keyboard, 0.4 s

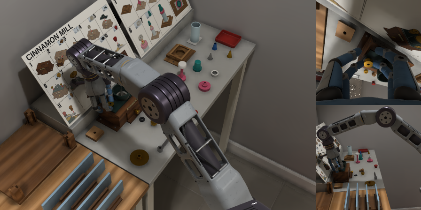R -185 1102 968, 21 98 0, 2 0 100, 31, tips 18 -23 147, 18 23 147, -18 17 146, -18 -18 146. Camera 1194, 0 75 66, 100 -1 0

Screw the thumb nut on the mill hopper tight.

> d5 s12 k1 q43 z3 thumb 0 -2 0 index 0 2 0 middle 0 9 2 ring 0 -7 2
